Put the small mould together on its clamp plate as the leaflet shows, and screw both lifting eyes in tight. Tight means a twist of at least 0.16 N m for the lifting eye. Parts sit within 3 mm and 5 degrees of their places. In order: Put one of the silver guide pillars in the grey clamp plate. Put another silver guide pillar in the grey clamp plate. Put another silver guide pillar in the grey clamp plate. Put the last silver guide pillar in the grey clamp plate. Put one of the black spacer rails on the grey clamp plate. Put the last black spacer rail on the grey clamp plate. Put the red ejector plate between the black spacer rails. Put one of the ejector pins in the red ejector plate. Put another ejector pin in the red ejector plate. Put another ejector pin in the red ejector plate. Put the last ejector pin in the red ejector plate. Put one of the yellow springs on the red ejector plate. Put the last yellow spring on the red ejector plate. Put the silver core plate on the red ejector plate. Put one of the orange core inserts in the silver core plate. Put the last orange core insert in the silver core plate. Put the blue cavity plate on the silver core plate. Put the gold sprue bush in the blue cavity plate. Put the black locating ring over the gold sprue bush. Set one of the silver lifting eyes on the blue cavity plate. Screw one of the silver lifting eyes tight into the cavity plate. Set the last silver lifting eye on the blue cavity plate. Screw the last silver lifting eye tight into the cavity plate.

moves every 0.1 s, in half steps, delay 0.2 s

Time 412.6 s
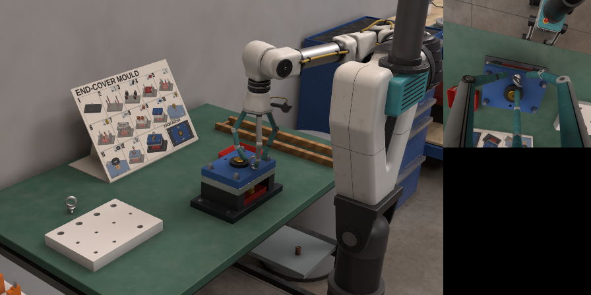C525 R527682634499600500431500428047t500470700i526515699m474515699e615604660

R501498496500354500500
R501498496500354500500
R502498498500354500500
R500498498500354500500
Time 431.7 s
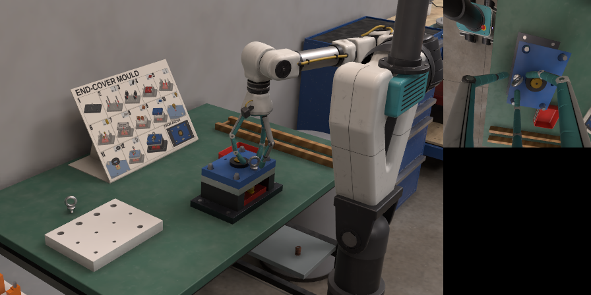C525 R527683634500600500428500569046t500470700i526515699m474515699e614607659

R502498498500370500500
R501498496500406500500
R501498496500448500500
hold
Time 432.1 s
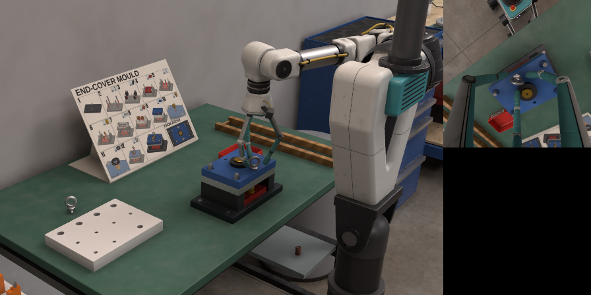C525 R527683634500600500400500504046t500470700i526515699m474515699e615606660

hold
R500498498
hold
R500498498500508500500
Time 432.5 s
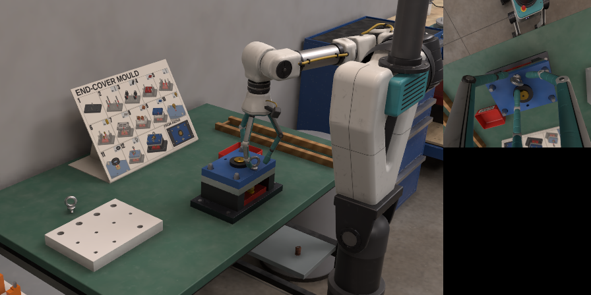C525 R527683634500600500400500495046t500470700i526515699m474515699e615606660

R500496498500520500500
R500496498500530500500
R500496498500538500500e504492501
R500496498500540500500
R500496498500542500500
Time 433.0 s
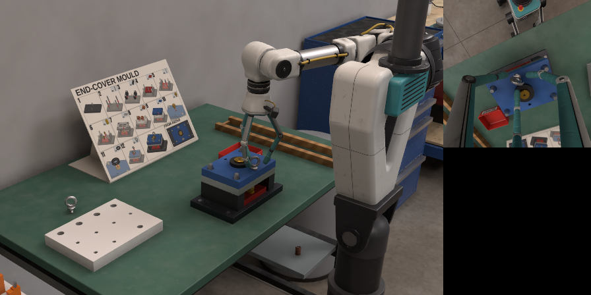C525 R527683634500600500400500504046t500470700i526515699m474515699e615606660

R502496498500534500500
hold
hold
hold
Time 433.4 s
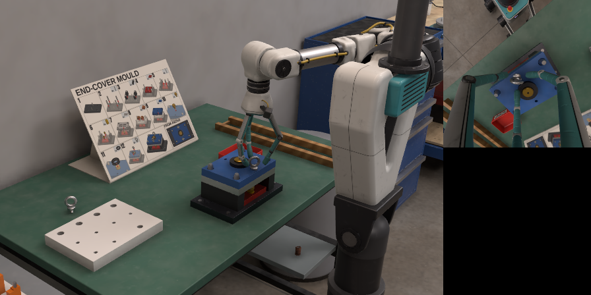C525 R527683634500600500404500526046t500470700i526515699m474515699e614606660

hold
Rt500503500i498499500m502499500
Rt500509500i493496500m507496500
Rt500513500i490494500m510494500
Rt500512500i490494500m510494500
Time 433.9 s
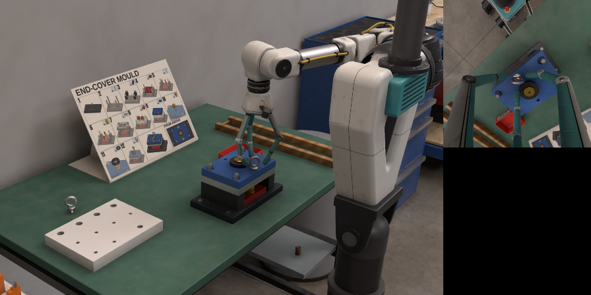C525 R527683634500600500405500530045t500471700i525514699m475515699e615606660

Rt500506500i496498500m504498500
Rt500500499i496498500m504498500
Rt500507498i493497498m506496498
Rt500514496i486492495m513492495
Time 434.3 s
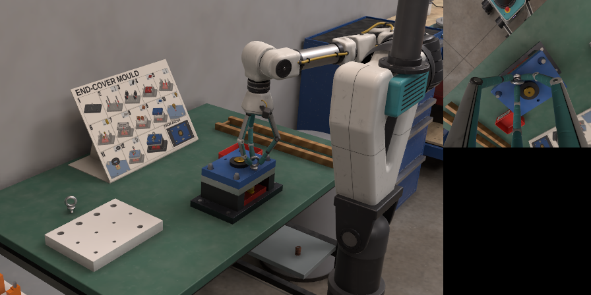C525 R527683634500600500404500530021t500483700i515508699m486508699e615606660

R500498498502508500500t500519494i480489492m518490492
R498498500502544500500i484492493m513493494
R496496501502584500500t500514495i486495495m514491494
R498494502500616500500
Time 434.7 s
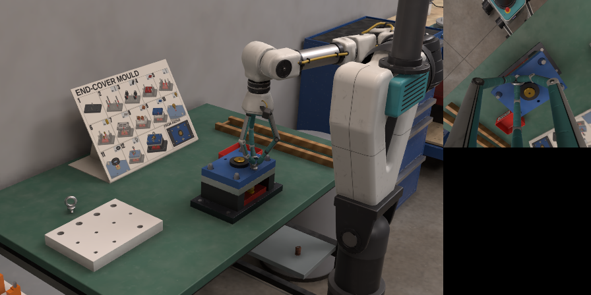C525 R527683634500600500405500532000t500492697i505500696m495503696e614606660

R498494500500630502500
R500496500502634502500i485496494
R500496500502634500500t500513495i485495494m513491494e506504499
R500496502502636500500
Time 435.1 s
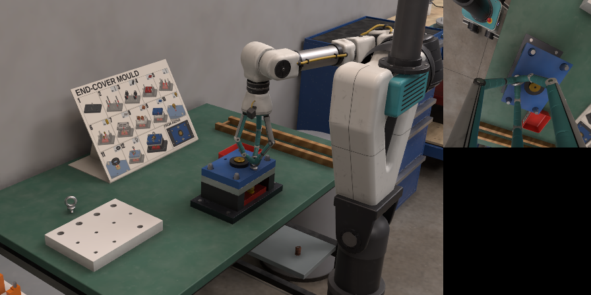C525 R527683634500600500442500581000t500494697i506499696m496503696e614608659

R500496502500636500500t500513496
R502496500500636500500
R502496500500628500500e506502499
R504496499502594500500t500513495i484495494m514491493
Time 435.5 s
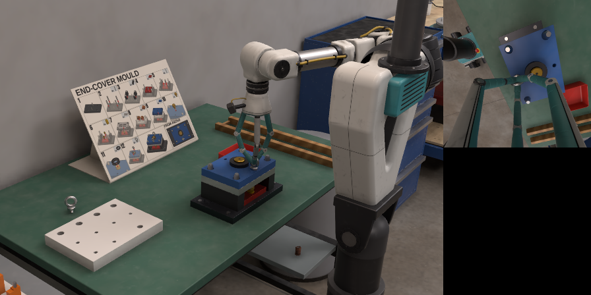C525 R527683634501600500514500599000t500494698i506499696m497503697e614609659

hold
hold
R503494497500506500500
hold
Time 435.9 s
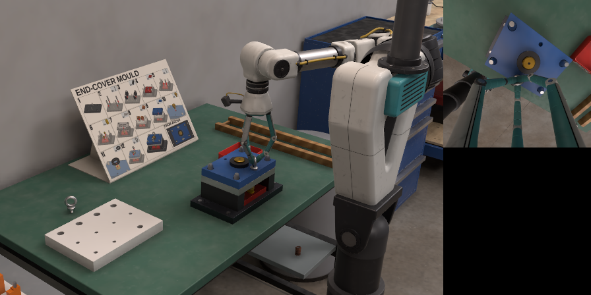C525 R527683634500600500560500580000t500494698i506499696m497503697e614609659

hold
R502498498
hold
hold
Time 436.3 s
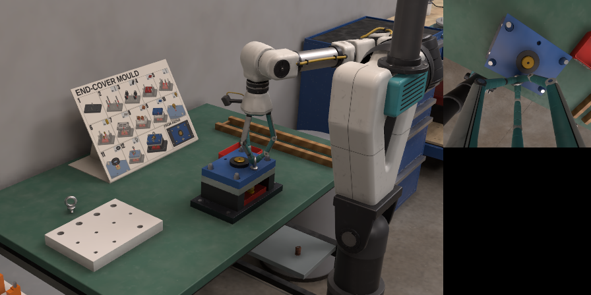C525 R527683634500600499561500580000t500494698i506499696m497503697e615609659

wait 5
Rt500509497i489496496m509493496
Rt500503499i497499499m503498499
Rt500499500i501500500m499500500
Rt500499500i501501500m499501500
Rt500499500i501502500m499501500
Rt500498499i502502500m498501499
Rt500494500i506506501m494503500
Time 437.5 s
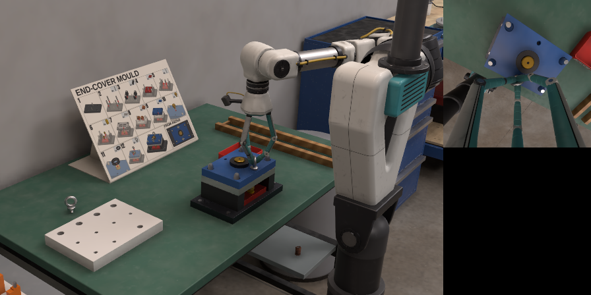C525 R527683634500600500561500580002t500491698i508499696m495504697e614609659

Rt500485501i514513503m487506502
R499498496t500479501i520518502m483509502
Rt500487501i519517502m486507502
Ri507506501
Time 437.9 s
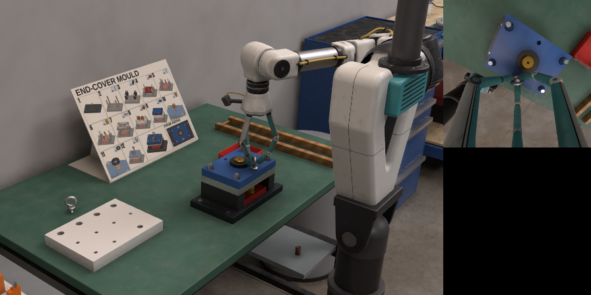C525 R527683634500600500561500580034t500475699i522512699m483511698e614609659

Ri498498500
R502496498500490500500i495496500
R502496498500452500500
R503494497500410500500i498499500
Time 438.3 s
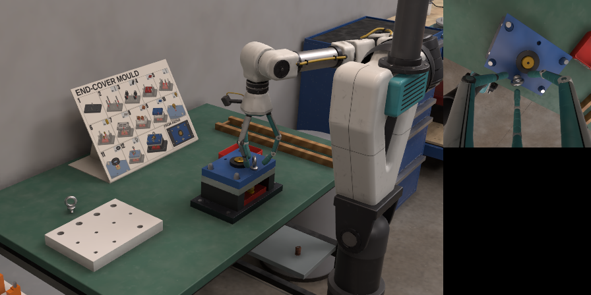C525 R527683634500600499560500580047t500470699i527516699m475514699e614609659

R502494498500380500500
R502496498500368500500
R502496498500364500500e507484503
R502498498500362500500
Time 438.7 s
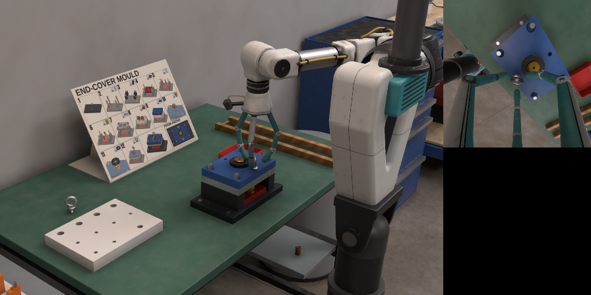C525 R527683634501600500506500600046t500470699i526515699m475514699e614609659

R499496496500362500500
R499498496500362500500
R499498496500362500500
R502498498500362500500
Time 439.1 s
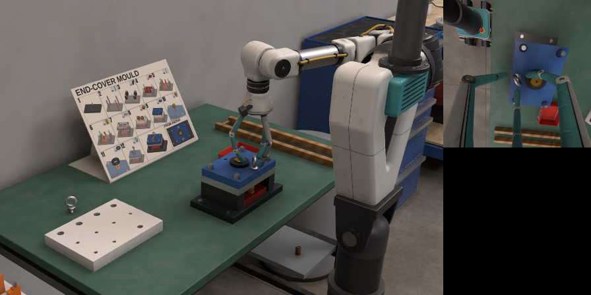C525 R527683634500600500434500575046t500470699i526515699m475514699e614607659

R502496498500362500500e506490501
R502496498500372500500
R499496496500410500500
R499498496
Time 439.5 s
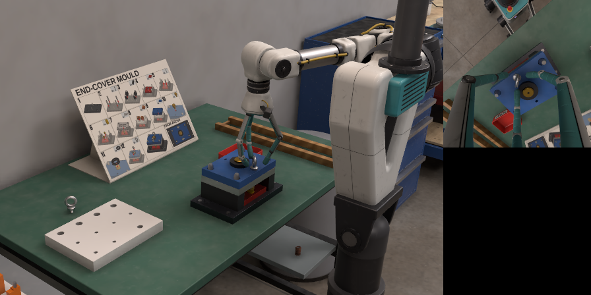C525 R527683634500600500400500506046t500470699i526515699m475514699e614606660

hold
hold
hold
R502498498
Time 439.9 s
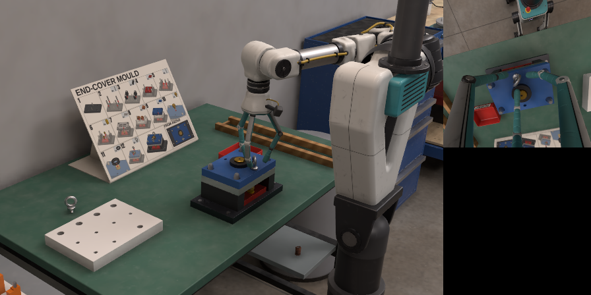C525 R527683634500600500401500486046t500470699i526515699m475514699e614606660

Rt500506500i495497500m505497500
Rt500512500i490494500m510494500
Rt500512500i490494500m510494500
Rt500501500i495497500m504497500
Rt500505498i494496498m506496498
Rt500511496i487492495m513493495
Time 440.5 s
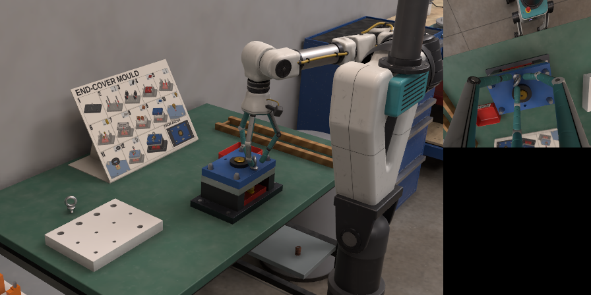C525 R527683634500600500401500486023t500483700i516510700m485509699e615606660

Rt500517495i480488492m520489492
Rt500512496
Rt500510497i488490495m512491495
Ri488491495m512491495
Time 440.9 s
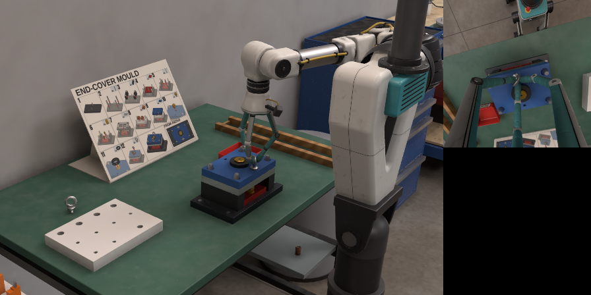C525 R527683634500600500401500486003t500492696i506506696m495505696e614606660

R503496497500526500500
R502496498500568500500t500510497i488490494m513490494
R502496498500604500500e504500499
R503496497502626500500i487491494
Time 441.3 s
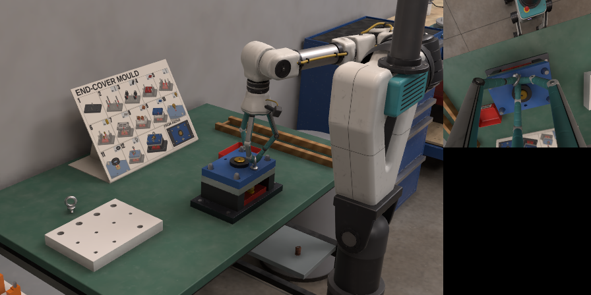C525 R527683634500600500400500499000t500494696i505505696m496505696e615606660

R503496495502632500500m513490494
R503496495500634500500i486491494
R501496496500636500500
R501496496500636500500e506504499
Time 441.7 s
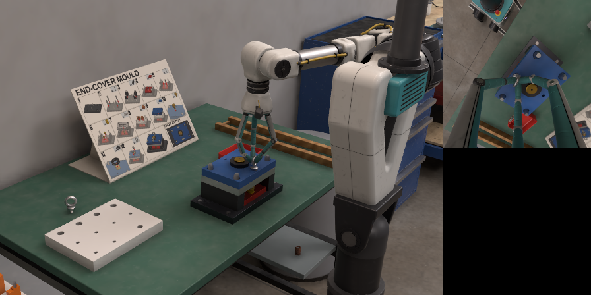C525 R527683635500600500424500565000t500494696i505504697m497505697e614607659

R501496494500636500500t500510497i486490494m513489494
R501496494500636500500
R501496494500608500500
R499498494500568500500t500511496i485490493m514489493
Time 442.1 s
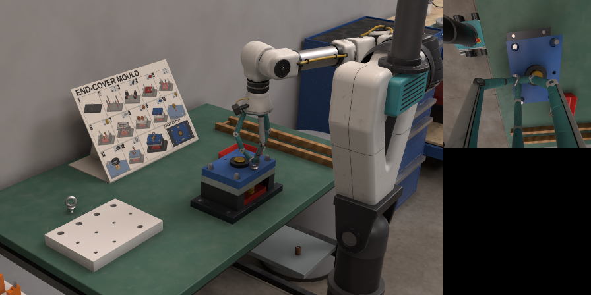C525 R527683635501600500491500600000t500494697i505504697m497505697e615608659

hold
R499496494
R499496494t500511496
hold
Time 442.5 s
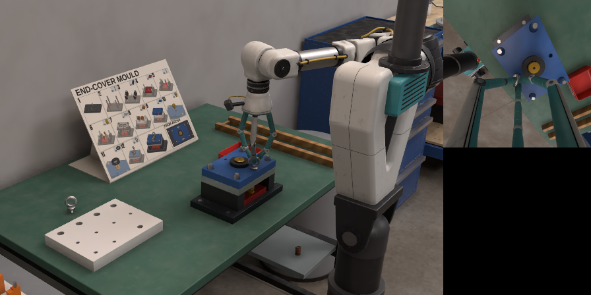C525 R527683635501600500520500598000t500494697i505504697m497505697e615609659

Ri486491493
Rt500501499i495496497m504494497
Rt500486501i510505501m488503501
Rt500477502i520510502m479509502
Rt500479503i520510503m478509503
Rt500490501m482507502
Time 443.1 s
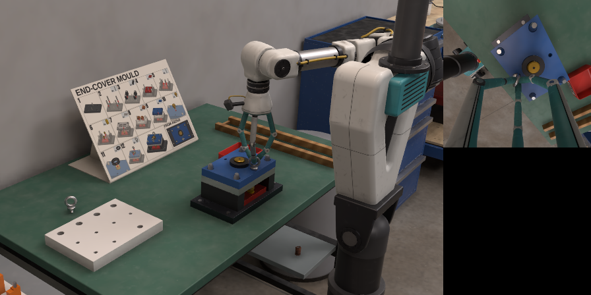C525 R527683635501600500521500598011t500486698i509507697m492507697e614609659

Rm495502501
Ri501500500m501500500
R500498498500492500500
R502498498500460500500
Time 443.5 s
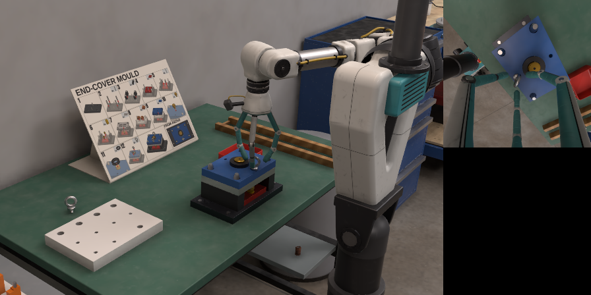C525 R527683634501600500520500598048t500470699i526515700m472515700e614609659

R502498498500424500500e504490501
R502498498502398500500
R499496496500388500500
R501498496500384500500
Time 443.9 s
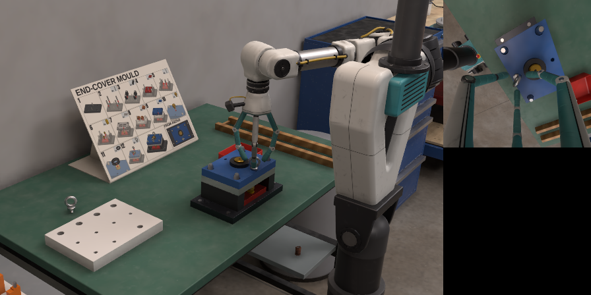C525 R527683634501600500495500600046t500470699i526514700m474515699e614608659

R499496496500384500500
R502498498500384500500e511488502
R502498498500392500500
R502498498500424500500
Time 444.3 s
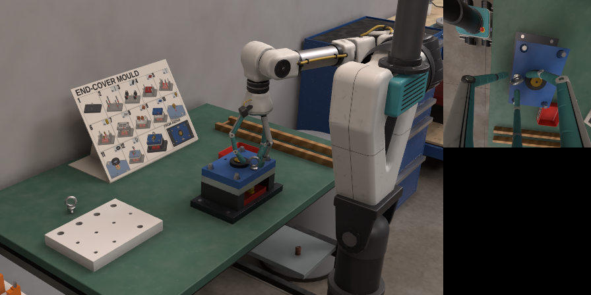C525 R527683634500600500435500576046t500470699i526514700m474515699e614607659

hold
hold
R500498498500496500500
hold
